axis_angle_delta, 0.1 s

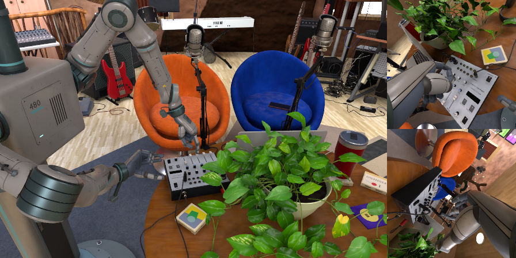R 374 170 167, 90 41 -18, -42 91 -3, 93, tips 15 -10 122, 24 104 119, 6 105 123, -8 31 78, -18 32 70. L 411 310 171, -22 -14 -97, -96 -12 24, 0, tips 32 -78 95, 29 -110 115, 6 -29 74, -8 -26 69, -19 -29 64. Camera 718 -512 797, -26 81 -53, 95 31 0

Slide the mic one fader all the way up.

right position: 0.0 0.0 0.0; rotation: -0.12 0.76 0.64 0.1; thumb: 0.0 0.0 0.0; index: 0.0 0.0 0.0; middle: 0.0 0.0 0.0; ring: 0.0 0.0 0.0; little: 0.0 0.0 0.1
left position: 0.8 1.4 0.0; rotation: -0.03 -0.07 1.00 9.0; thumb: 0.0 0.0 0.0; index: 0.0 0.0 0.0; middle: 0.0 0.0 0.0; ring: 0.0 0.0 0.0; little: 0.0 0.0 0.0
